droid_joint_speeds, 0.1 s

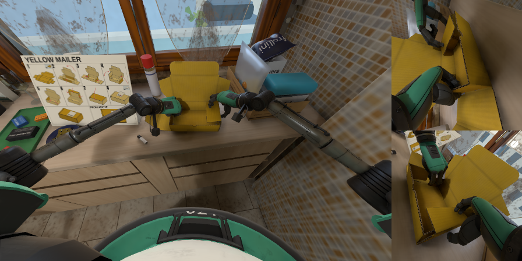R joints 43 42 -52 99 60 -39 -10, 546 -68 66, 27 21 -94, 60 72 34, 58, tips 15 11 124, 24 83 125, 6 84 125, -10 40 66, -21 39 60. L joints 41 48 -55 103 47 -40 -29, 546 138 31, 51 15 -85, -37 93 -7, 0, tips 13 -41 123, 22 -51 124, 5 -55 124, -10 -43 56, -22 -41 51. Torso joints 344. Base. Head 3 50. Camera 91 4 494, 61 4 -79, 6 -100 0

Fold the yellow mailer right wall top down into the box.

[0.40, -0.21, -0.19, -0.38, 0.50, -0.59, -0.71, 0.56, 0.005, 0.051, -0.005, 0.000, -0.029, 0.000, -0.002, -0.024, -0.001, 0.000, 0.000, -0.015, 0.005, -0.004, -0.015, 0.00, 0.00, 0.00, 0.01, -0.01, -0.01, 0.01, 1.00, 0.000, 0.000, 0.000, 0.000, 0.000, 0.000, 0.000, 0.000, 0.000, 0.000, 0.000, 0.000, 0.000, 0.000, 0.000, 0.000, 0.000, 0.000, 0.00, 0.00, 0.00]
